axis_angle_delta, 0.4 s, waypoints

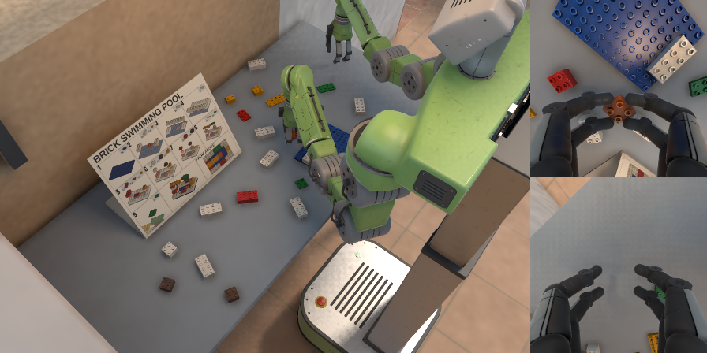R 582 -473 65, 0 0 -100, -83 56 0, 45, tips 18 -31 147, 18 30 147, -18 31 147, -18 -31 147. L 470 -63 54, 0 0 -100, -70 72 0, 12, tips 19 15 129, 18 -14 129, -18 -13 129, -18 14 129. Base. Camera -88 746 1249, 36 -44 -82, -77 -64 0

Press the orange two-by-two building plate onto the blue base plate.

right position: -0.1 0.0 0.0; gripper: 4.5; thumb: 0.0 0.0 0.0; index: 0.0 0.0 0.0; middle: 0.0 0.0 0.0; ring: 0.0 0.0 0.0
left position: -6.7 -6.4 -2.3; rotation: -0.03 -0.01 1.00 7.1; gripper: 0.0; thumb: 0.0 -0.6 -0.3; index: 0.0 1.0 -0.5; middle: 0.0 0.9 -0.5; ring: 0.0 -1.0 -0.5
base: 0.0 0.0 0.0
